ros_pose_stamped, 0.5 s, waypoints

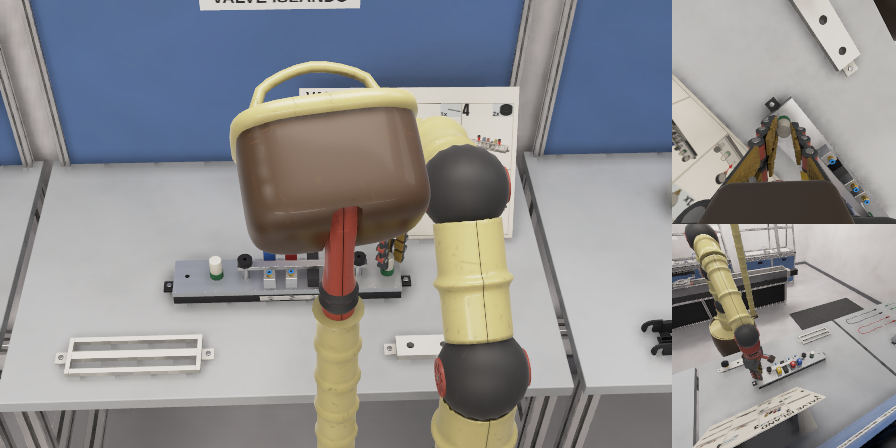R 566 32 79, 0 1 -100, -76 65 1, 21. Base. Camera -616 262 1386, 69 -8 -72, -10 -99 1
pose: {position: {x: 0.5663, y: 0.0317, z: 0.0786}, orientation: {x: -0.418, y: 0.909, z: 0.004, w: 0.001}}
gripper: {position: 0.0206}
base: {forward: 0.0000, left: 0.0000, turn_left: 0.000}

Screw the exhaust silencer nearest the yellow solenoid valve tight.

pose: {position: {x: 0.5666, y: 0.0317, z: 0.0784}, orientation: {x: -0.419, y: 0.908, z: 0.003, w: 0.001}}
gripper: {position: 0.0358}
base: {forward: 0.0002, left: 0.0001, turn_left: 0.000}
